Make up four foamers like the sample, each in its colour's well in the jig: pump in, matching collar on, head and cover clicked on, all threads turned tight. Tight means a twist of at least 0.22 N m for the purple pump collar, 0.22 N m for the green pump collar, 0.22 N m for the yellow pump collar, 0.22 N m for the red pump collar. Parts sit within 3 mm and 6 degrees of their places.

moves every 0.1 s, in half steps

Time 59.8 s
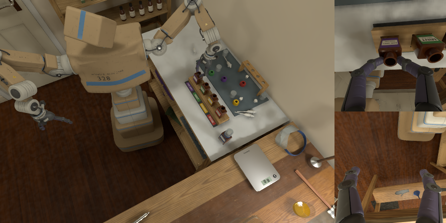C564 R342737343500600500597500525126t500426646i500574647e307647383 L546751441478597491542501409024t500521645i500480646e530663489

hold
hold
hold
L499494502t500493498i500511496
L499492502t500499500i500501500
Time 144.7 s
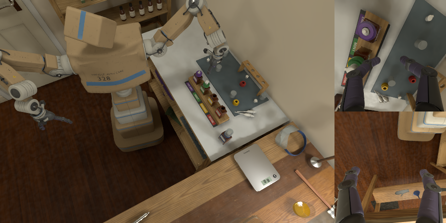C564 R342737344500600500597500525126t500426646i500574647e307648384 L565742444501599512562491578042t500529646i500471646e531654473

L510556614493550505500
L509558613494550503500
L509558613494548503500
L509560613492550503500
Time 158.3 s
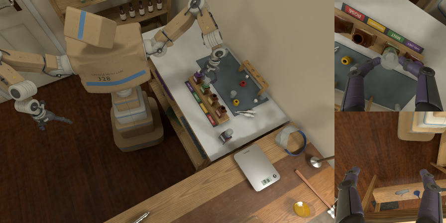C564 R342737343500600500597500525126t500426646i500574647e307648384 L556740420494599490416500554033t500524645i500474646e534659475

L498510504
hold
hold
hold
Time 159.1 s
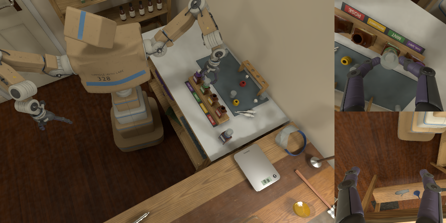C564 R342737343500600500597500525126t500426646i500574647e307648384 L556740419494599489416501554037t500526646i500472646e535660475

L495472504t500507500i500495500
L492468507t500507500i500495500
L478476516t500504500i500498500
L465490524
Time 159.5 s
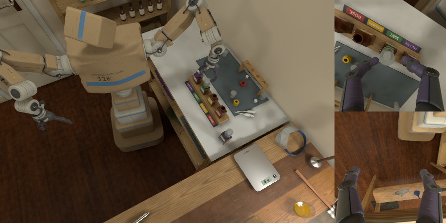C564 R342737343500600500597500525126t500426646i500574647e307648384 L553736421494599489416501554048t500532646i500468646e532657477

L469500524
L480504517
L490510506
L495514502
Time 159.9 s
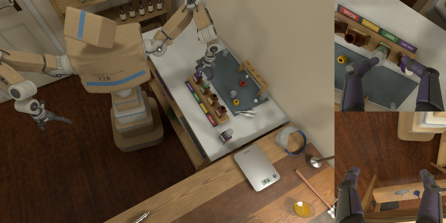C564 R342737343500600500597500525126t500426646i500574647e307648384 L550737424494599489416501554047t500532646i500469646e531659481

L500514500
L500518500
L502520501i500499502
L501522503i500497503
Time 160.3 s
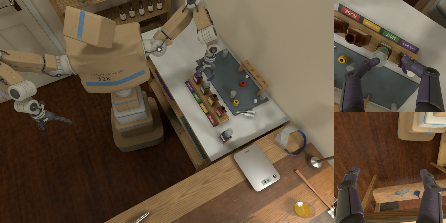C564 R342738343500600500597500525126t500426646i500574647e307648383 L551738423496599488416503554045t500532646i500471643e531659482

L499522502i500496504
L498520504i500495505
Li500494506
hold
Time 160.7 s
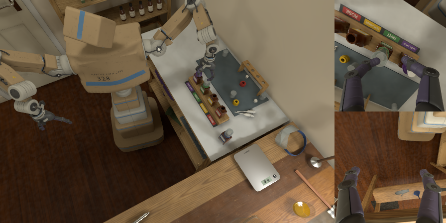C564 R342738343500600500597500525126t500426646i500574647e307648383 L551738423497599488416504554044t500532646i500471644e531660482

L497518505t500506500i500487506
L495508506i500485506
L495494506i500483505
L499484506i500484504
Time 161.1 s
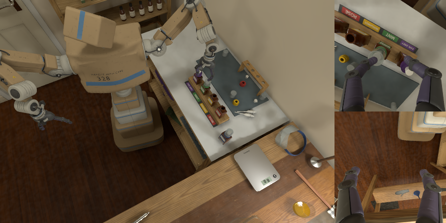C564 R342738343500600500597500525126t500426646i500574647e307648383 L550737424496599488416503554061t500538646i500460649e531659482

L507476513
L522482536503502504500i500498499
L536498564i500507497
L552516586503504499500i500508497
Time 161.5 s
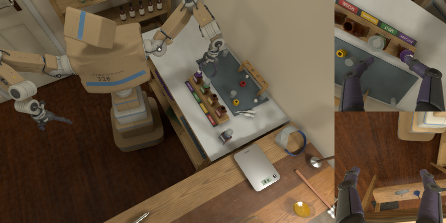C564 R342737343500600500597500525126t500426646i500574647e307648384 L556735433494599489417500555063t500538646i500458648e528658484

L560526597504508497500i500506498e488500519
L564532601505510496500
L565536604505510496500
L565536604505510494500
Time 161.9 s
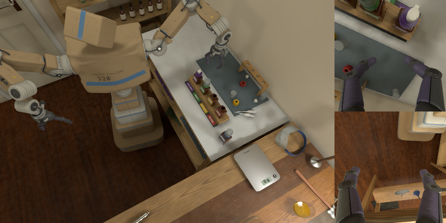C564 R342737343500600500597500525126t500426646i500574647e307648383 L569743454494600492421501561059t500538646i500462647e527659488

L564536601505510494500
L564538601505510494500
L564538601507508495500
L564536601507508495500
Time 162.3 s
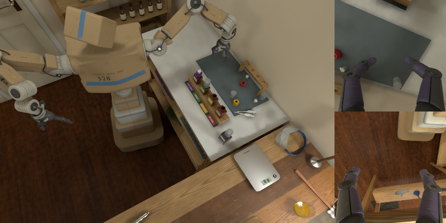C564 R342737344500600500597500525126t500426646i500574647e307648383 L583751474497600495425500566059t500538646i500462647e531663487

L564536601506510497500
L563538603505510496500
L565540604505510494500
L562542598505508494500
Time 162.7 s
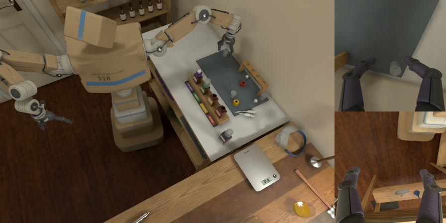C564 R342737344500600500597500525126t500426646i500574647e307648383 L596759495498600498429500571059t500538646i500462647e540674482

L556544591505506496500
L542540567
L527534539504502497500
L512518515
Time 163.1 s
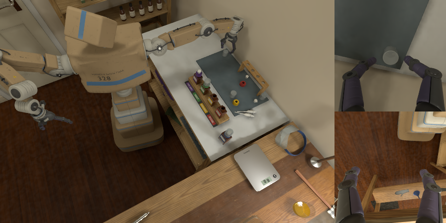C564 R342737344500600500597500525126t500426646i500574647e307648383 L604768508499600500431500572059t500538646i500462647e547693478

hold
hold
hold
hold
hold
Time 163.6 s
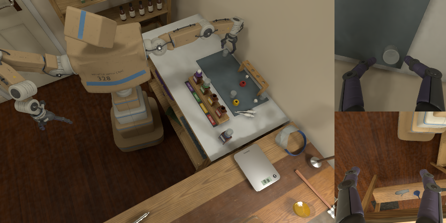C564 R342737343500600500597500525126t500426646i500574647e307648383 L605768507500600500431500572059t500538646i500462647e548695478

L496506503500502500500t500495500i500505500
L496516503498502499500
L496520503i500505500
L497516501t500495500i500505500
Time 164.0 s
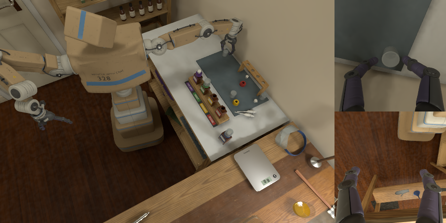C564 R342737344500600500597500525126t500426646i500574647e307648383 L604771508500600500431500573050t500533646i500467647e547696479

L497508501i500505500
Lt500496500i500505500
Lt500496500i500505500
Lt500496500i500505500
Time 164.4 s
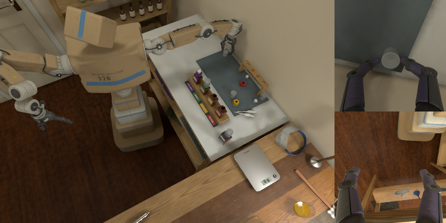C564 R342737343500600500597500525126t500426646i500574647e307648383 L604772508500600500431500573039t500528646i500472647e547697479

Lt500496500i500505500
L496492500t500496500i500505500
L493474496t500498500i500505499
L485452490t500493498i500512496
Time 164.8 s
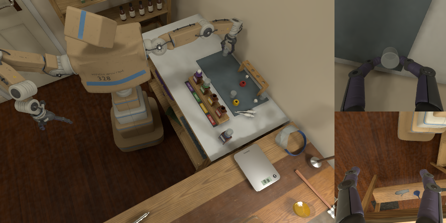C564 R342737344500600500597500525126t500426646i500574647e307648383 L604769507500600500431500573035t500526646i500475647e547695479

L467438472t500488496i500519493
L452430450t500487495i500519493
L439420432t500486496i500520494e444380529
L432418424499502502500
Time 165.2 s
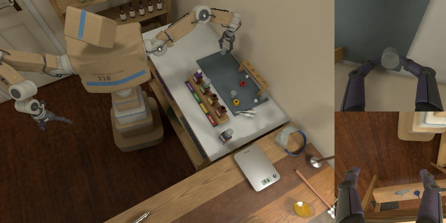C564 R342737343500600500597500525126t500426646i500574647e307648383 L594755497501600501432500573033t500525646i500476646e540675483

L426420418
L421422413497502501500
L419430413
L418434412
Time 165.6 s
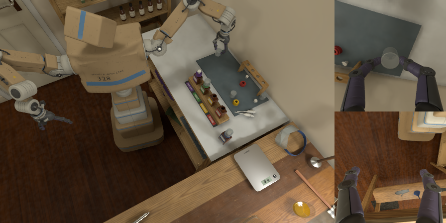C564 R342737344500600500597500525126t500426646i500574647e307648383 L579740478501600501433500574033t500525646i500476647e526659488

L415440408498500504500
L414446405
L412454402496500503500
L411462403
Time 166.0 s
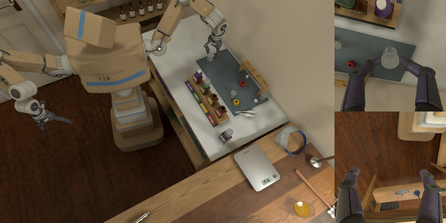C564 R342737343500600500597500525126t500426646i500574647e307648383 L561729459502600501433500575033t500525646i500476647e517652490

L411476403496502503500
L417492409
L437514431
L460534456
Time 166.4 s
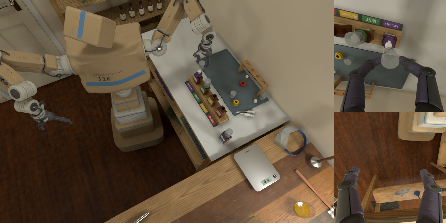C564 R342738343500600500597500525126t500426646i500574647e307648383 L547730443502600502434500575033t500525646i500476647e517651488

L481532481
L492516494
hold
L497498501
hold
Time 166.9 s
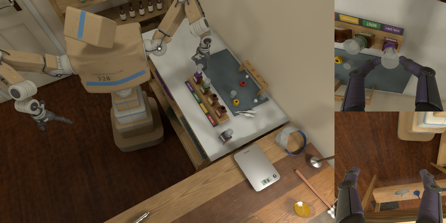C564 R342737343500600500597500525126t500426646i500574647e307648384 L545733441500600500434500575033t500525646i500476647e520653489

hold
L499498502
hold
L499500502
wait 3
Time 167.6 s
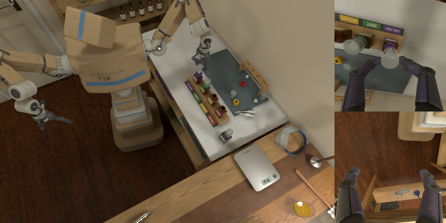C564 R342737343500600500597500525126t500426646i500574647e307648383 L545733441500600500434500575033t500525646i500476647e520653489

L501502503499500502500
L503508504498500504500
L503518504
L501524503
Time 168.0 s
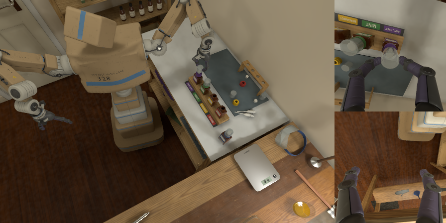C564 R342737343500600500597500525126t500426646i500574647e307648383 L546736441498600499434499575033t500525646i500476647e521655489

L499526502
L497522501
L497516501
L499510502
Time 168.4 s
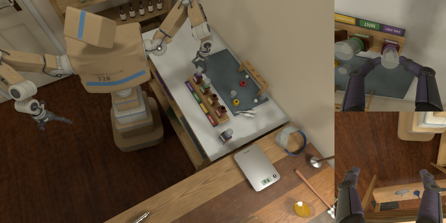C564 R342737343500600500597500525126t500426646i500574647e307648383 L546741441498600499434499575033t500525646i500476647e524657490

hold
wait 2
Lt500490497i500515495
L498496504t500497499i500505499
L498490504t500501500i500499500
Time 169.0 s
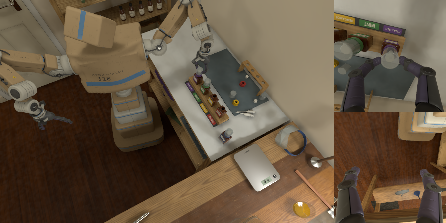C564 R342737343500600500597500525126t500426646i500574647e307648383 L546741441499600499434500575034t500526646i500475647e524658490

L499482502t500503500i500497500
L500474500t500505500i500495500
L503470495t500507500i500493500
L515478481t500504500i500495500
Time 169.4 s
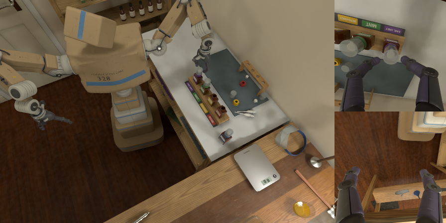C564 R342737344500600500597500525126t500426646i500574647e307648383 L547736440499600499434500575046t500532646i500469647e522655489

L526490468
L525500470
L516504483
L505508494
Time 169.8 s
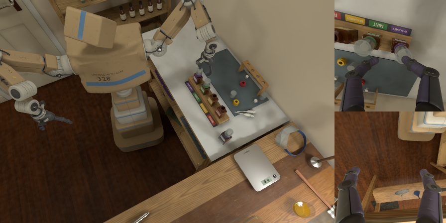C564 R342737343500600500597500525126t500426646i500574647e307648383 L551737435498600500434499575048t500533646i500468647e526655483

L499512502
L498514504
L498518504
L498522504498500499500
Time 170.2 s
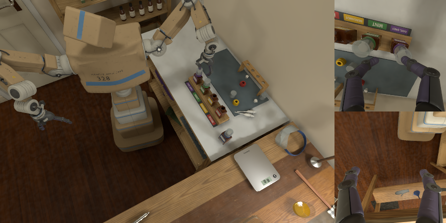C564 R342738343500600500597500525126t500426646i500574647e307648383 L551738435498600500434498575047t500531644i500468647e527655482

L498524504t500502502
hold
L501522503t500504504
Lt500506504
